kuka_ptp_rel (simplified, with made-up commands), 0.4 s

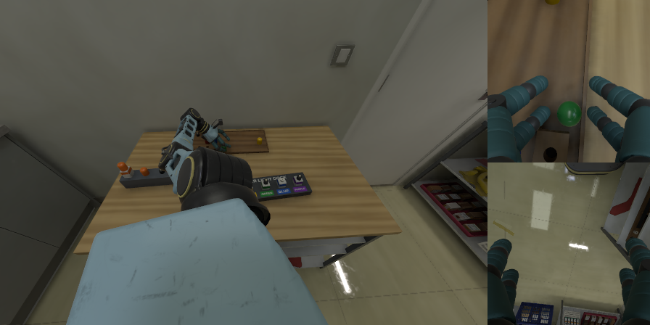R joints 128 50 -117 116 -67 83 149, 411 -181 274, 0 0 -100, 0 100 0, 112, tips 19 -66 131, 19 66 131, -19 66 131, -19 -66 131. L joints -35 46 75 49 85 -85 1, 159 733 52, 64 -9 -77, -13 -99 0, 41, tips 19 28 131, 19 -29 131, -19 -29 131, -19 29 131. Torso joints 718. Base. Head 74 47. Camera 73 78 618, 18 65 -74, 96 -27 0

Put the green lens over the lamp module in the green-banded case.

L: PTP_REL {A1 0.16, A2 -0.20, A3 -0.13, A4 0.01, A5 -0.10, A6 0.13, A7 -0.14}
L: GRIP(41.0)
